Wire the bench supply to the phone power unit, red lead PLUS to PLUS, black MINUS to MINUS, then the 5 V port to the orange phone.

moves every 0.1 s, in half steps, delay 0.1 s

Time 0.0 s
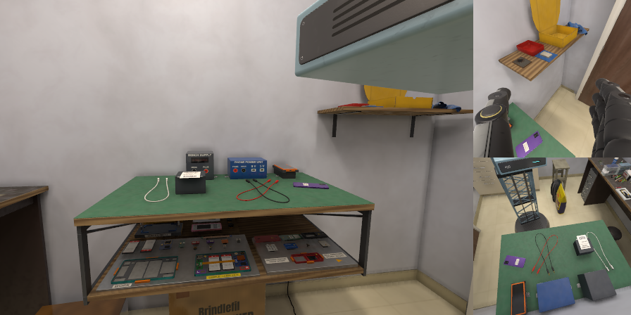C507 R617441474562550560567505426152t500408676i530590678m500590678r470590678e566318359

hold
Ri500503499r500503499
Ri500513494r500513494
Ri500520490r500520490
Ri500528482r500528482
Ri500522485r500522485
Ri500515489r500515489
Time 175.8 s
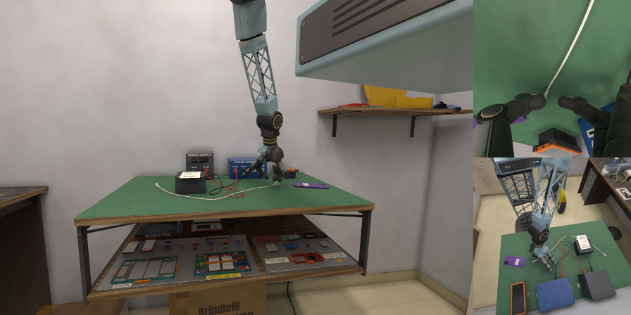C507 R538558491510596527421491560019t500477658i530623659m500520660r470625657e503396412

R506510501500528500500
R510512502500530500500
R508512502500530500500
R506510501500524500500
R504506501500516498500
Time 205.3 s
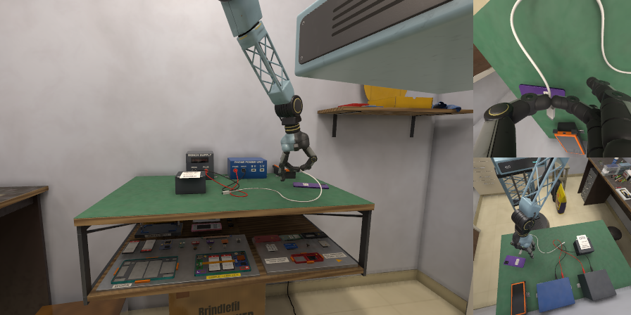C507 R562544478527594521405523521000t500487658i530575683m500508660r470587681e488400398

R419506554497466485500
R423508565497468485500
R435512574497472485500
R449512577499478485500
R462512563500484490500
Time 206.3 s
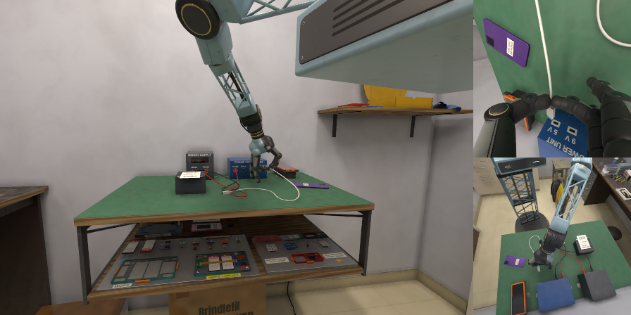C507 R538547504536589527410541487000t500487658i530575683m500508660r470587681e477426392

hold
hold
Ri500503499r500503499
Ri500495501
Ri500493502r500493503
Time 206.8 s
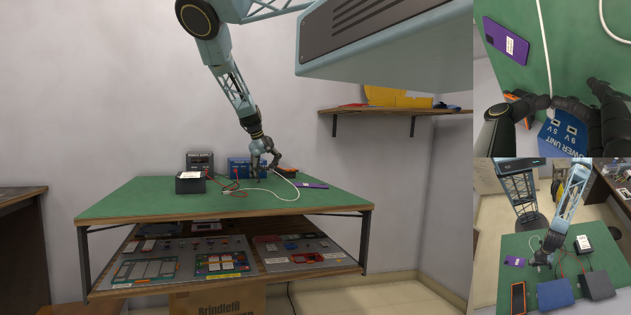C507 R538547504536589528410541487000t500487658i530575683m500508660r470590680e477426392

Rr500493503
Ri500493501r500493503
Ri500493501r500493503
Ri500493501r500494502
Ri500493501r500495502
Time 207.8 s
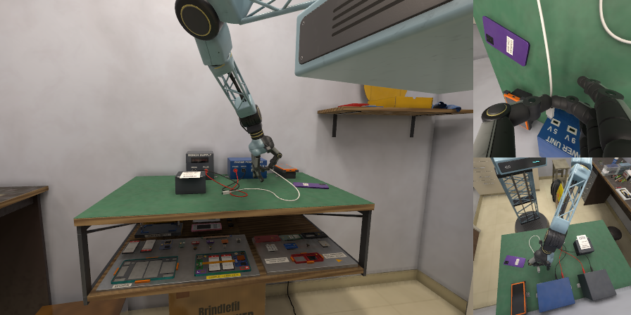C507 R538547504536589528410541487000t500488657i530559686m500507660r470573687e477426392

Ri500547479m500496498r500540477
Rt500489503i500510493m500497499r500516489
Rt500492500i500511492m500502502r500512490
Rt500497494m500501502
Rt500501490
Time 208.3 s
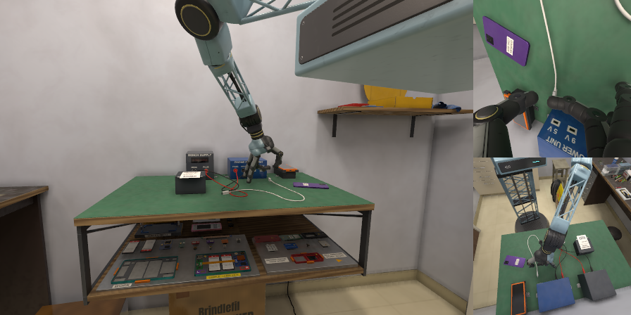C507 R538547504536589528410541487019t500461666i530623659m500503659r470622659e477426392

Rt500505491m500500501
Rt500505495
hold
hold
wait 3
Rt500498502m500498499
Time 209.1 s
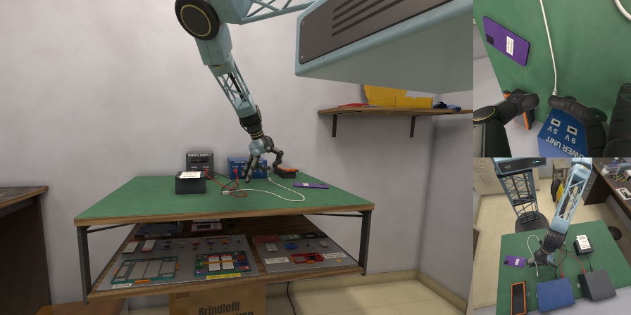C507 R538547504536589528410541487013t500466659i530623659m500503660r470624658e477426392

Rt500501501i500499501m500493496r500498502
Rt500498499i500502498m500500501r500501499
Rt500501498m500502501r500501499
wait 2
Rt500501500
hold
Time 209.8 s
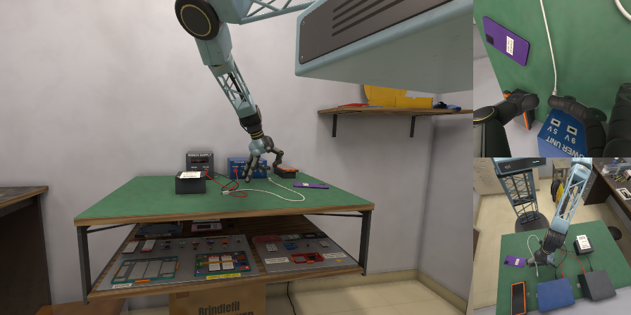C507 R538547504536589528410541487013t500466658i530622659m500503660r470623658e477426392

Rt500497503m500498499r500501499
Rt500500502i500499500m500493496r500498501
Rt500504500i500496504m500489493r500495505
Rt500507498i500492506m500489493r500492507
Ri500493505r500492506
Ri500492506m500497499r500492506
Ri500492505r500493505
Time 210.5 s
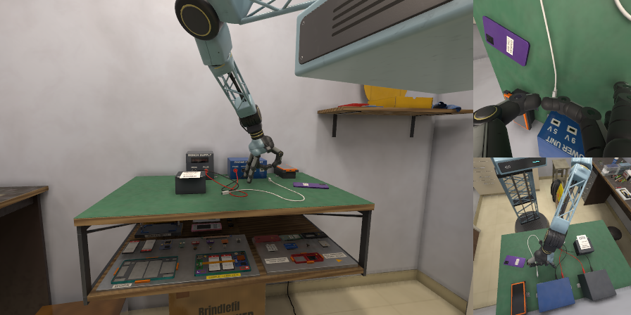C507 R538547504536589528410541487000t500470658i530614666m500491653r470615665e477426392

Ri500492505r500494504
Ri500496503r500497502
Ri500495503m500503500r500498501
Rt500497501i500492504m500508503r500494504
Rt500493502i500498501m500512505
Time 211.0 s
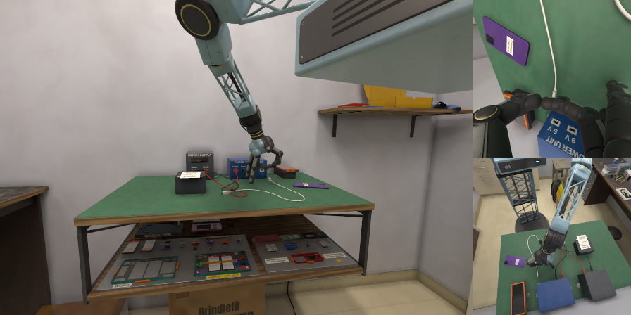C507 R538547504536589528410541487000t500471658i530607671m500492653r470607671e477426392

Rt500496501i500509494m500506503r500500499
Rt500502499i500514491m500498498r500506496
Rt500505498i500511493m500493495r500506496
Ri500507495m500494496r500506496
Ri500505497r500503498
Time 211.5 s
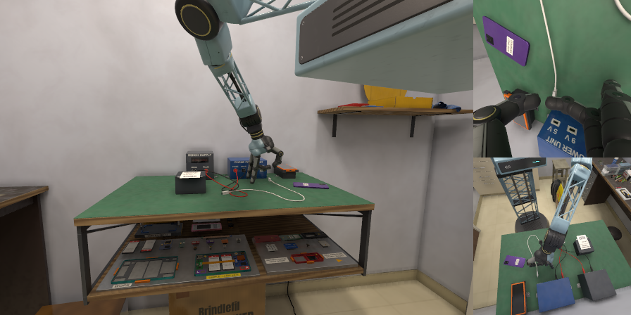C507 R538547504536589528410541487005t500469658i530603673m500497655r470605672e477426392

Rt500501500m500499500
hold
hold
hold
hold
hold
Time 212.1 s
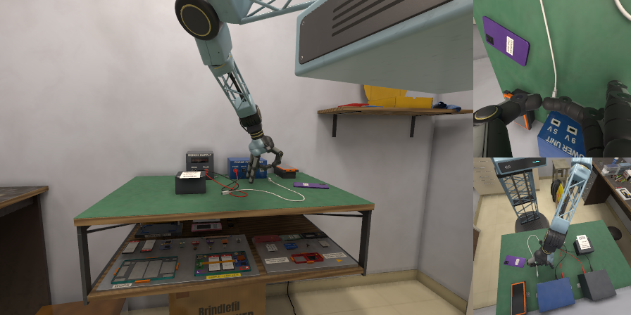C507 R538547504536589528410541487000t500471658i530608670m500494653r470606672e477426392

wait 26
R508504490498496508500t500491502i500517487m500524507r500519485
R517508479496492518500t500495500
R525510471495488523500t500499500e555408551
R528510467495486525500t500506499e566408555
R528512465494486527500e584406565
R528512465494488527500
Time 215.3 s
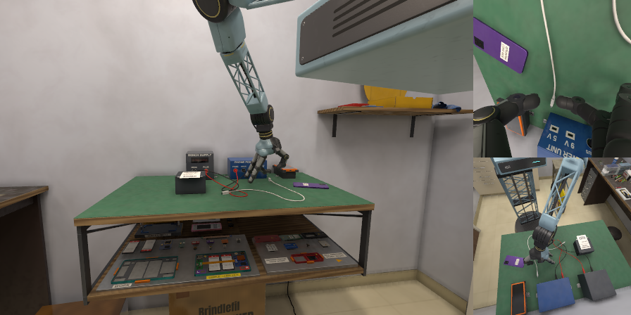C507 R542550498521594528406528479025t500468658i530623659m500517660r470620661e487409401

R530512464494486529500t500504501e594434565
R531514462494484529500t500506501e584458557
R532518458493484531500t500506500e578480556
R532528458494484529500t500502499m500498499
R531536462497486526500t500504497i500498501m500493496r500501499
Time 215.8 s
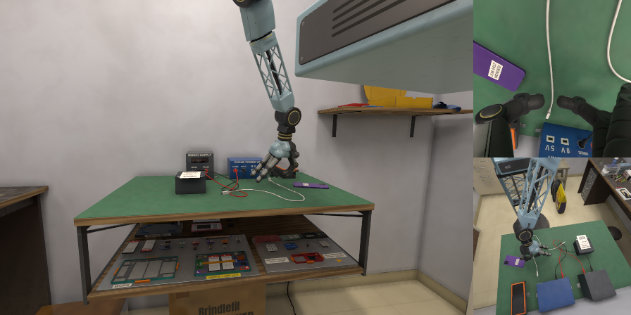C507 R549554487491597524406500465018t500477658i530623659m500518660r470621661e512395419

R521542470496492518500t500506497i500494505m500488494r500497503
R512540482t500501501i500496503m500503501r500498501
R502534492t500500502i500505496m500506503r500505496
R500522498i500506495r500507494
R500512500
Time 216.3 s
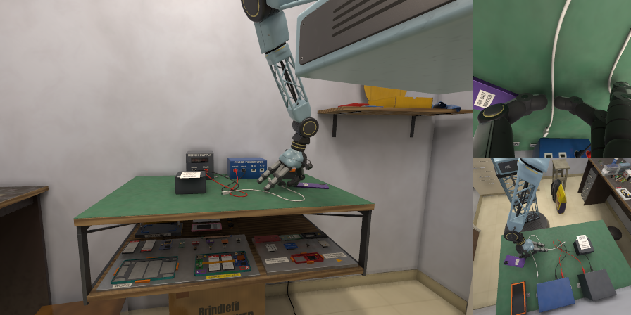C507 R552564482480596521409490461013t500479658i530617664m500516659r470620661e517402425

Ri500505496
R500506498i500505496
Ri500505496
hold
Rt500498502
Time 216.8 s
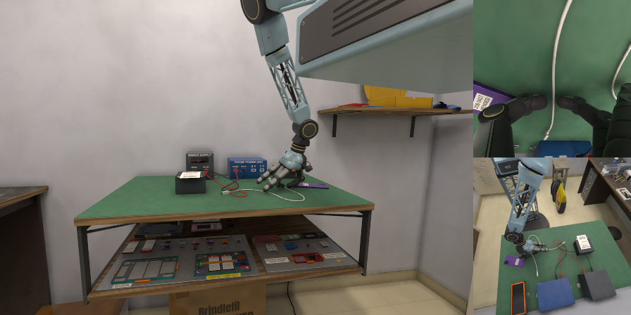C507 R553565482480596521409490461014t500480657i530623658m500518660r470625657e517402425

Rt500499502
Rt500503501m500496500
Rt500504501m500495500
hold
Rt500503501m500495500
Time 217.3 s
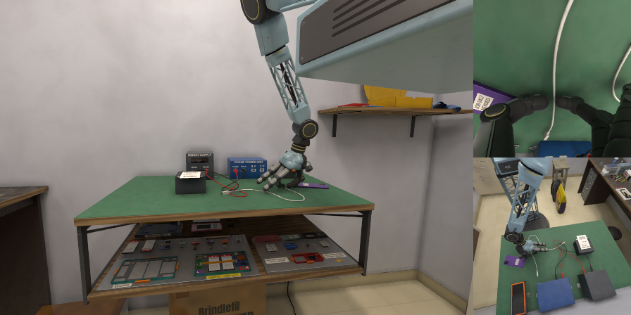C507 R553565482481596521409490461008t500483657i530625657m500515660r470625657e517402425

Rt500502501m500495500
Rt500502501m500495500
Rt500503501m500495500
Rt500503501m500495500
Rt500503501m500495500
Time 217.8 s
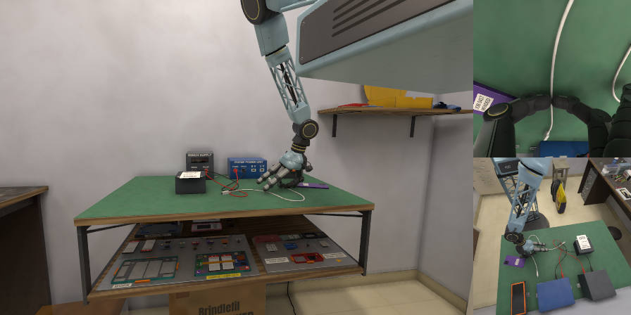C507 R553565482480596521408490461000t500487657i530625657m500507660r470625657e517402425

Rt500503501m500495500
Rt500504501
Rt500501500i500499500m500496498
Rt500503498i500496504m500492495r500497503
R498494500t500506497i500493506m500488493r500493506
R498478500t500506497i500492506m500488493r500491508
R500456502i500490508m500489493r500492506
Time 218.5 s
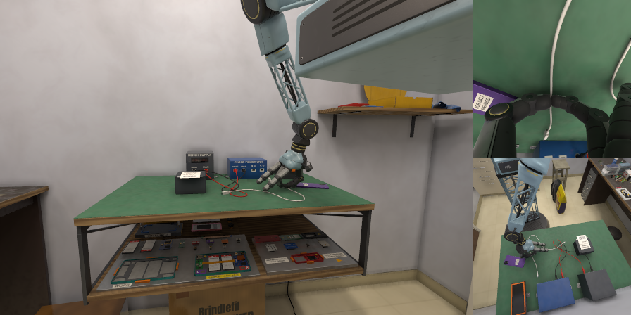C507 R553563482480596521409490461000t500487658i530617664m500507662r470619662e518400424

R502438502500502500500t500504498i500493505m500492495r500492506e496452479
R507428506502508500500t500503499m500494496r500494504e499442475
R510424510502516498500i500501499m500493496
R518422520503524497500r500503498
R523422527503532497500
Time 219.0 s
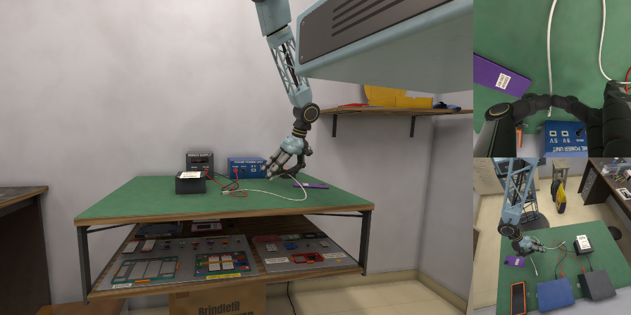C507 R555545484484595525405491471000t500487658i530606671m500507662r470606672e518385418

R528426531503538497500t500504498
R530432533503540497500i500504497m500492495r500502498e500456471
R532442533501538496500t500505497i500503498m500491494r500499500e495470476
R531454535501538496500i500502498m500490493
R533468538501538496500t500506497m500489493r500502499
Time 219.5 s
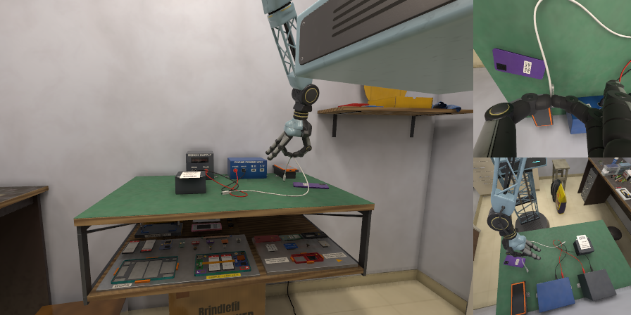C507 R563528493496595530400494504000t500487658i530606672m500507662r470604673e519375412

R537478539501540496500t500506496m500488492
R537486539498540498500r500504497
R538492541498540498500i500505497
R538494541498538498500
R539496539501538496500
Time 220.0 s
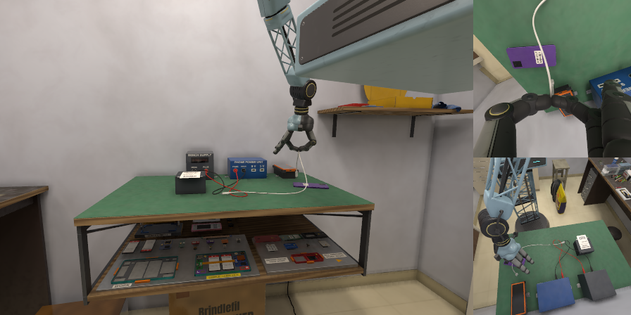C507 R573524503509595528408497539000t500488658i530605672m500507662r470603674e514382414

R537494539501540496500
R539494539500540498500
R542496542498538498500
R548498545498538498500
R555504549498538498500
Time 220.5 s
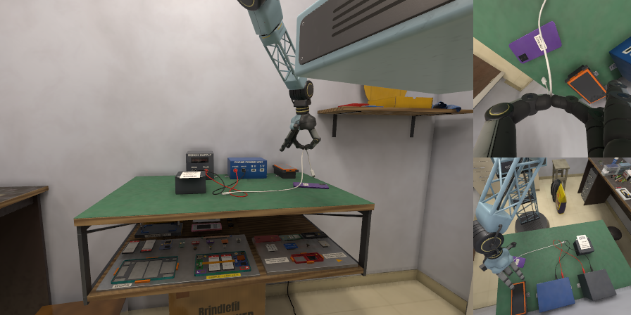C507 R584523513520595522427500568000t500488658i530608671m500507662r470602674e510398418

R566510553498536498500
R575516553498530498500
R577520551498524498500
R563518542498516498500
R547516530498510498500t500506497m500489493
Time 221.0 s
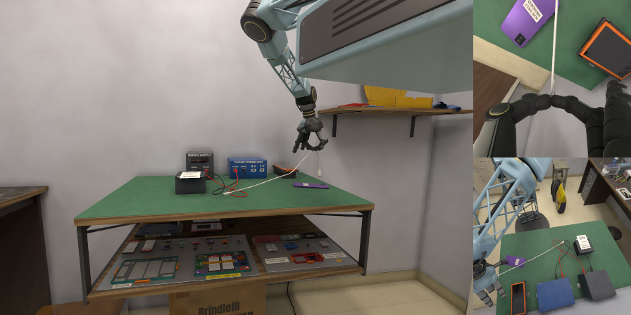C507 R601527525527595514446503584000t500488658i530608670m500507662r470602674e517413428

R528508520500506498500t500504498m500492495
R518504512t500503499i500501499m500493496r500507495
R509502506502502500500i500502498r500508495
Rt500503498i500503498r500509494
Ri500505496r500509494
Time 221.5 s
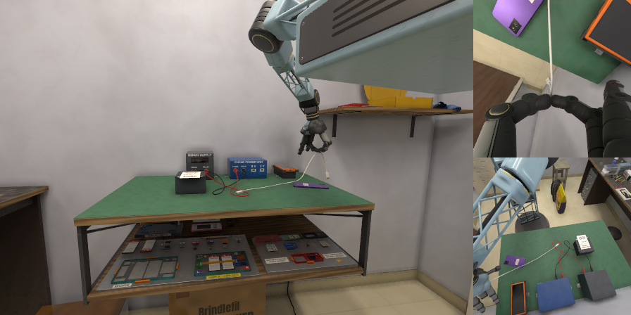C507 R607529529528595513450503586000t500487658i530605672m500507662r470606672e524420433

Ri500506496
hold
Ri500505497
hold
hold
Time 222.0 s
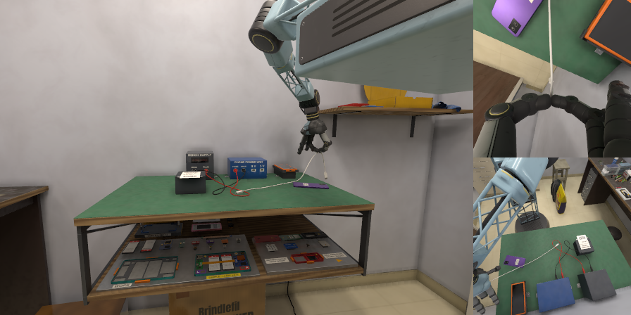C507 R607529529528595513449503586000t500487658i530611668m500507662r470609670e524420433

hold
hold
hold
Ri500499500
hold
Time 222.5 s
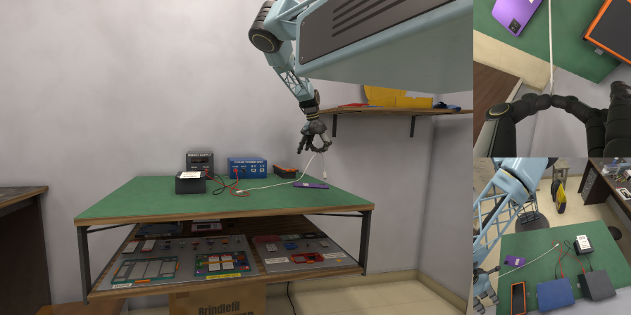C507 R607529529528595513449503586000t500487658i530612668m500507662r470609670e524420433

Ri500498501
Ri500495503
R502498490i500494504
R509498469502502500500i500495503
R516496442505504503500i500497502
